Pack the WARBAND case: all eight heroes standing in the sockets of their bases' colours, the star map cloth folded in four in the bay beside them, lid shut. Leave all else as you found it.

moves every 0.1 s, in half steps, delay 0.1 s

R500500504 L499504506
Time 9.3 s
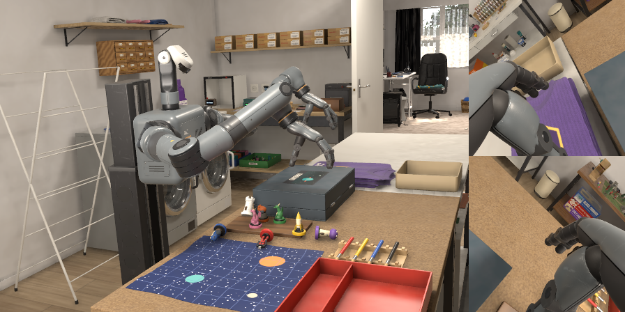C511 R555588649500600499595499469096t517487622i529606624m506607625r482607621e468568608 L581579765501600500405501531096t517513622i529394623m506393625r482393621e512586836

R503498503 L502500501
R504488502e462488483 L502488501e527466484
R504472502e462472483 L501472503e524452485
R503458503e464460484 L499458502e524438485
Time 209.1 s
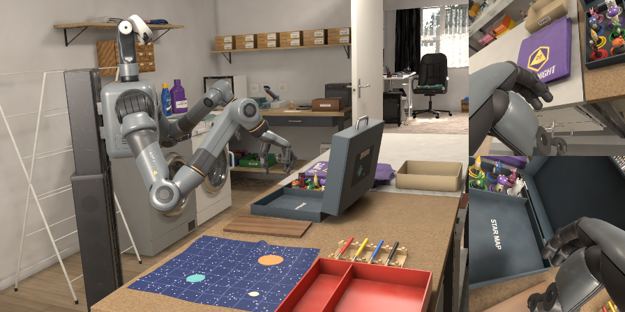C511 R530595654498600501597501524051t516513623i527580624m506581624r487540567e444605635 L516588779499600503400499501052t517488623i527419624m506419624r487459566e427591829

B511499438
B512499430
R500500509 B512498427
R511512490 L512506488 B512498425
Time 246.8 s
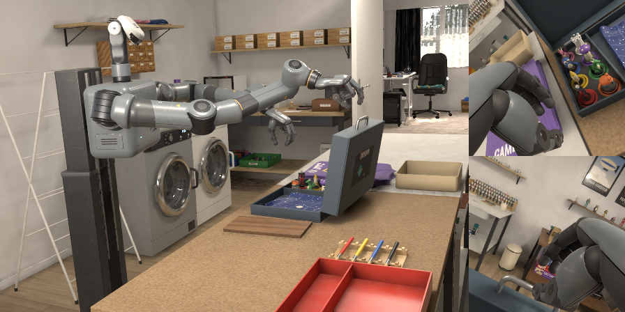C511 R597547683555584498574450455023t516527623i525567625m506567625r487540566e475550668 L544593768500600500408500540031t517477623i526430625m506430624r487459567e454545843

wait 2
L500504504
hold
R509504504
R511504505
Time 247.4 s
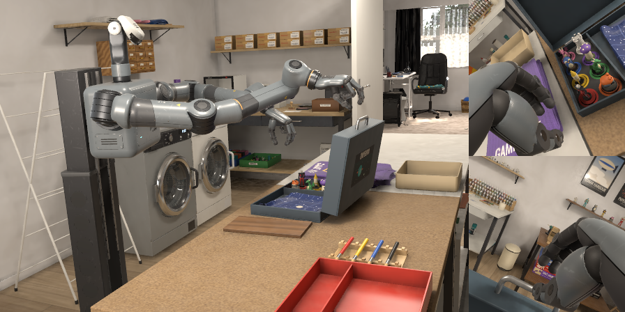C511 R597547683555584497574450455023t516527623i525567625m506567625r487540566e475550669 L544593768500600500408500540031t517477623i526430625m506430624r487459567e454545843

hold
hold
hold
R520526505
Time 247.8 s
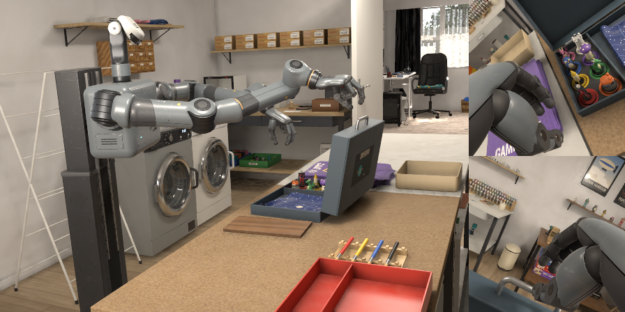C511 R598547683555584497574450455023t516527623i525567625m506567625r487540566e475549669 L544593768500600500408500540031t517477623i526430625m506430624r487459567e454545843

R532546506
R539552507
R538548508t500502500i500497500m500497500
R534540507501498498500t500504500i500495500m500495500
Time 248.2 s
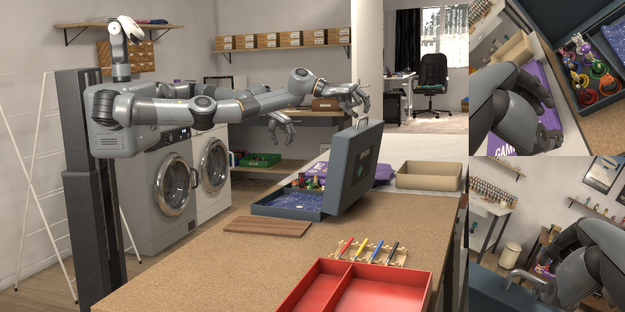C511 R603557683555584497574450455023t516527623i525567625m506567625r487540566e475547677 L544593768500600500408500540031t517477623i526430625m506430624r487459567e454545843

R529530504i500495500m500495500
R523520504t500504500i499495500m500495500
Rt500503500i499495500m500495500
Rt500503501i499494500m500495500
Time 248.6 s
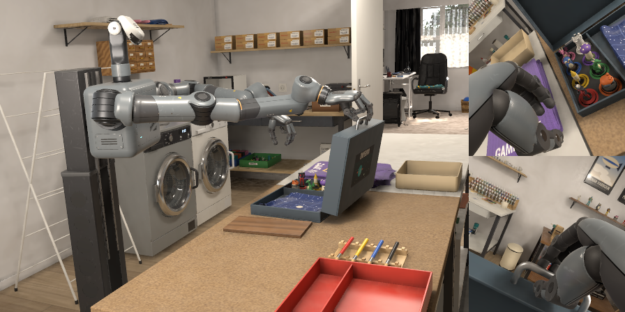C511 R605561683556583498574449456011t517532623i525560625m506559625r487540566e474545682 L544593768500600500408500540031t517477623i526430625m506430624r487459567e454545843

Rt500503501i499494500m500495500
Rt500504500i500499500m500495500
R514504508t500506500i500500499m500495500
R498502519t500506500m500495500
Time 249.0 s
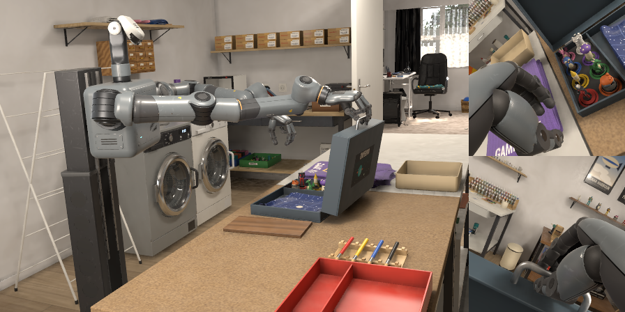C511 R605561684556583498574449456004t517536624i525558625m506554625r487540566e474545681 L544593768500600500408500540031t517477623i526430625m506430624r487459567e454545843

R476498529497502501500t500505500m500499500
R450492539496502500500t501503499i500497500m500498499e488576391
R428492549496502498500t501509496i499493498m500495497r500500498e483578398
R415498556495502498500t502515494i499490497m500491495r500500497e477566406
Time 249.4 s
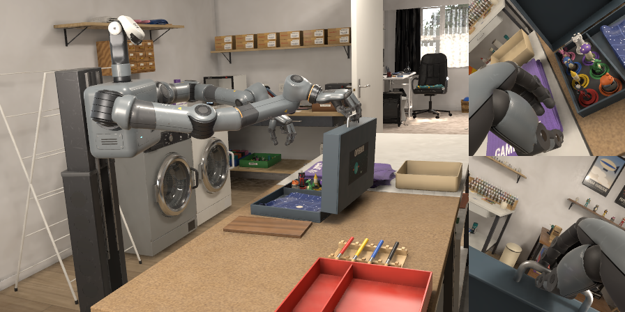C511 R594559690556583495573448456000t517540623i524558625m506552625r487540566e473557668 L545593768500600500408500540031t517477623i526430625m506430624r487459567e454545843

R414506560495502498500t502516493i499490496e475556423
R414514560495502498500t501516494r500500497e474556442
R415522558495502498500r500500497e472558455
R415528558m500494497e470556460
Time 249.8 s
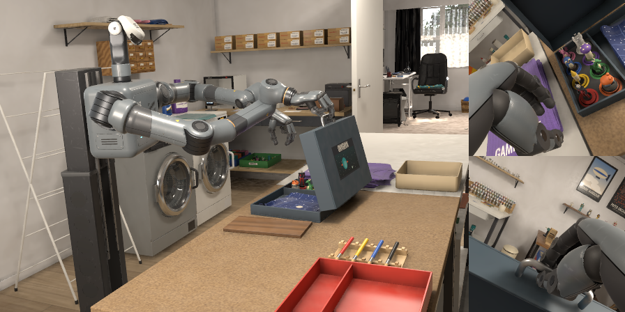C511 R574561702559580491571444457000t517543622i524555624m506550623r487540562e470567662 L545593768500600500408500540031t517477623i526430625m506430624r487459567e454545843

R417536557496502500500r500500497e473544457
R421544554495502498500e477534454
R424552551495502498500r500501497e474538460
R429560549494502499500e468546468
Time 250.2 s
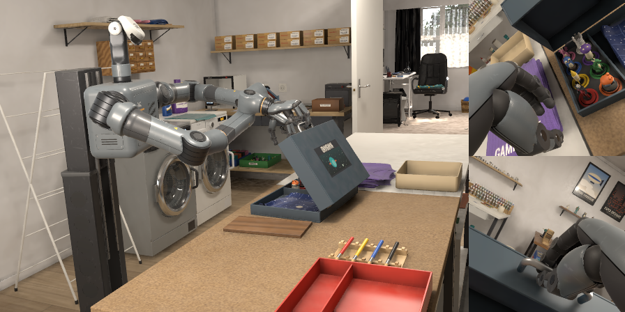C511 R556570712560579487569441458000t517543622i524555624m506549623r487541559e466574661 L545593768500600500408500540031t517477623i526430625m506430624r487459567e454545843

R432568548496502500500r500501498e466548474
R436574544496502500500r500501498
R442580542495502498500i499492497
R448586538495502498500r500501499
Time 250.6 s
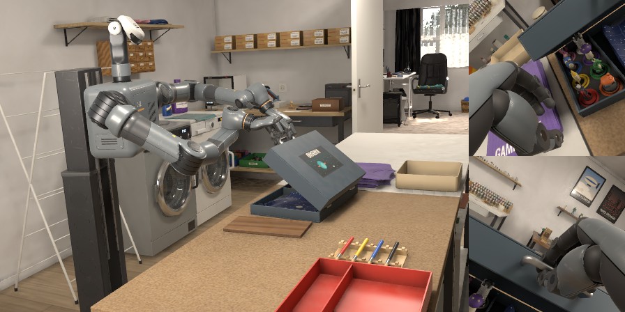C511 R542586721562577483567438459000t517544622i524555624m506549623r487542557e461583664 L544593768500600500408500540031t517477623i526430625m506430624r487459567e454545843

R454590534496500498500e466540474
R463588529496500498500t502513494e468534473
R470582524496502498500m500494497
R478572519496502500500
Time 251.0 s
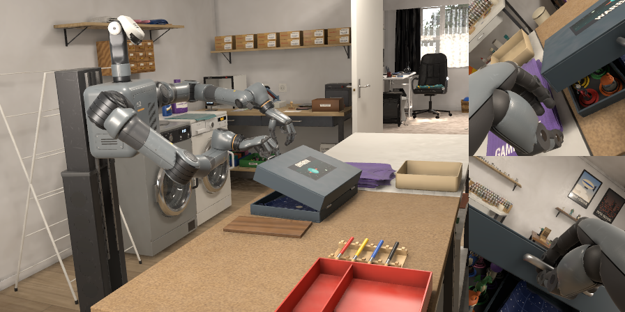C511 R532606727563575480565435460000t517544622i524554624m506549623r486543556e455590667 L544593768500600500408500540031t517477623i526430625m506430624r487459567e454545843

R484562515
R488552512498500499500
R491546509
R494540508498500499500
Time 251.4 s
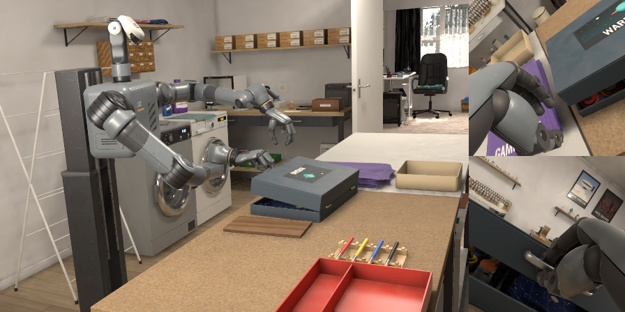C511 R530615728563574479564434461000t517544622i524554624m506549623r486543556e452594669 L544593768500600500408500540031t517477623i526430625m506430624r487459567e454545843

R496534509
R497530507498500499500
R499526506
R499526506
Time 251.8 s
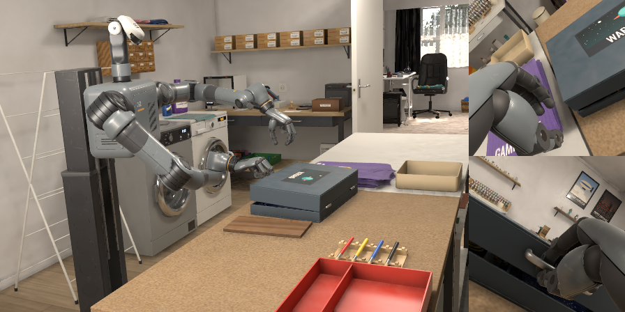C511 R529621729564573478564433462000t517544622i524555624m506549623r486543556e450595671 L544593768500600500408500540031t517477623i526430625m506430624r487459567e454545843

R500528504
R502530505
R502530505i499491497
hold
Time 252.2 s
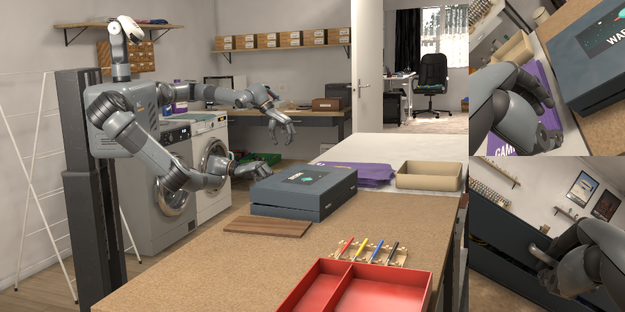C511 R529625729564573478563433461000t518546621i524557624m506549623r486543556e449596672 L544593768500600500408500540031t517477623i526430625m506430624r487459567e454545843

hold
R502514505
hold
R502510505t501508497i499492498m500496498r500501499
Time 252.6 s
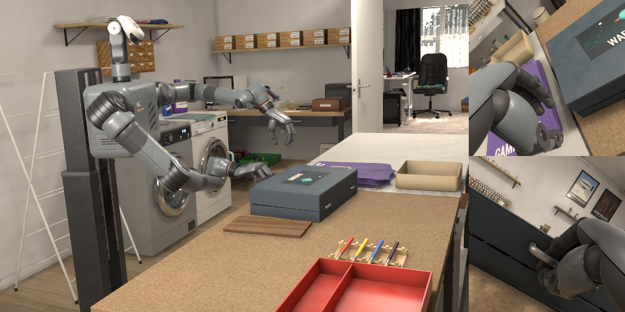C511 R529625729564574478563433461000t518546621i524557624m506549623r486543556e449596672 L544593768500600500408500540031t517477623i526430625m506430624r487459567e454545843

R502506505t500501499i500496498m500501499r500500501
R501504507t499490502i500503500m500510501r500498506 L501504507
R499504508t499482502i501508500m500512501r500498508
R496502509t499483502i501509500m500513501r500499506
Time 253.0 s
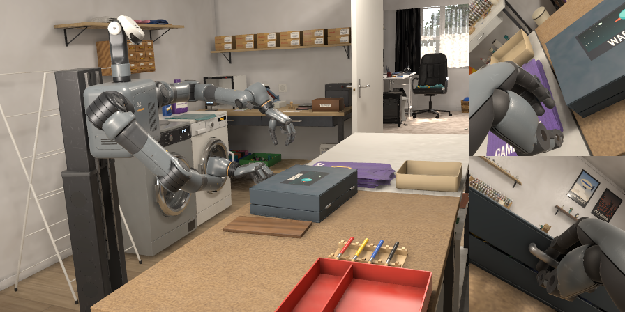C511 R528625729564574478564433461004t517538622i525561625m506557624r487541561e449596672 L545593768500600500408500540031t517477623i526430625m506430624r487459567e454545843

R496502509i501508500m500510501r500499505
R497502507i500504500r500499504
R490492507i500501500 L501506503
R481476509i500498500
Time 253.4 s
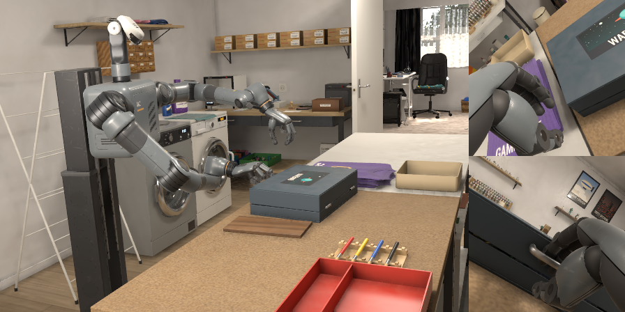C511 R525623731564574478564433462025t517528623i526570625m506567625r487540567e448597672 L544593769500600500408500540031t517477623i526430625m506430624r487459567e454545843

R475458511
R473442512i500495499
R475428511i500498500e508494464
R480418511e514488469
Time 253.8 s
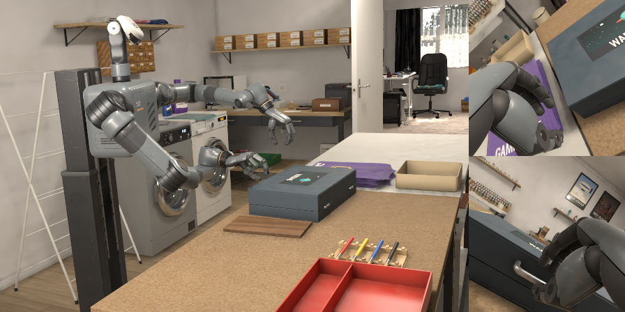C511 R519610733564574478564433462022t517527623i525566624m506567625r487540567e449596670 L544592769500600500408500540031t517477623i526430625m506430624r487459567e455546842

R483418508i500501500
R487428505
R493448501
R497468497
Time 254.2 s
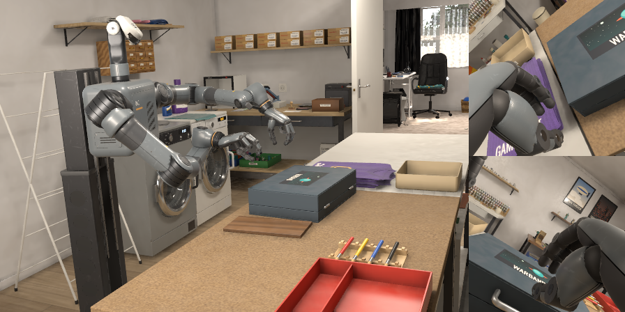C511 R515594735564573478564433462023t517527623i525566624m506567625r487540567e452593670 L543593770500600500408500540031t517477623i526430625m506430624r487459567e457548841

R504488491
hold
L512502488
L508504497500498500500
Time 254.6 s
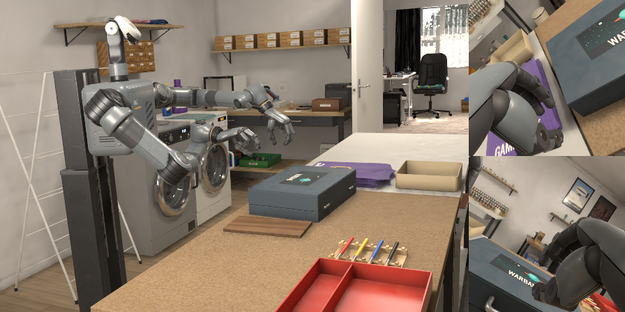C511 R515592734564574478564433462023t517527623i525567624m506567625r487540567e452593667 L544593768500600501409500540031t517477623i526430625m506430624r487459567e459550839

hold
L505504509
hold
R501502507
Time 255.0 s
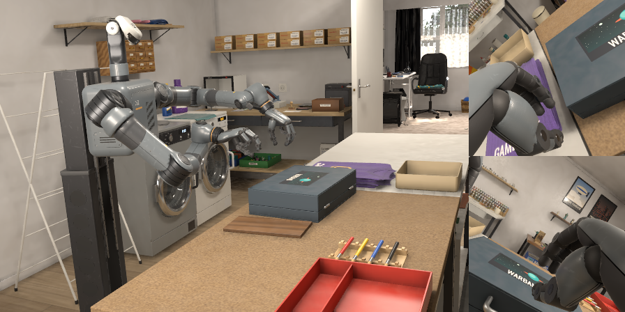C511 R515592734564574478564433462023t517527623i525567624m506567625r487540567e452593668 L544593768500600500408500540031t517477623i526430625m506430624r487459567e458550840

hold
hold
L509502495
hold
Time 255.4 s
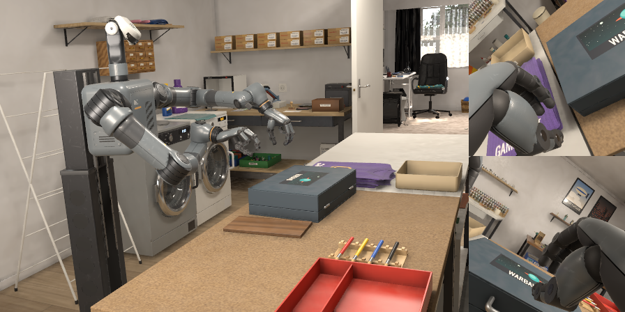C511 R515592735564573478564433462023t517527623i525567624m506567625r487540567e452593667 L543593769500600500408500540031t517477623i526430625m506430624r487459567e459550839

hold
hold
hold
hold
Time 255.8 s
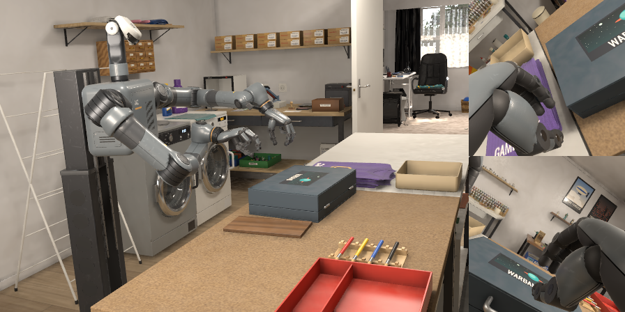C511 R515592734564574478564433462023t517527623i525567624m506567625r487540567e452593667 L544593768500600500408500540031t517477623i526430625m506430624r487459567e459551839

hold
hold
hold
hold
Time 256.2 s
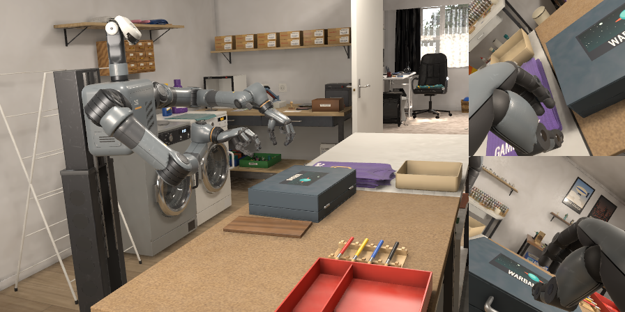C511 R515592734564574478564433462023t517527623i525567624m506567625r487540567e452593667 L544593768500600500408500540031t517477623i526430625m506430624r487459567e459551839

done
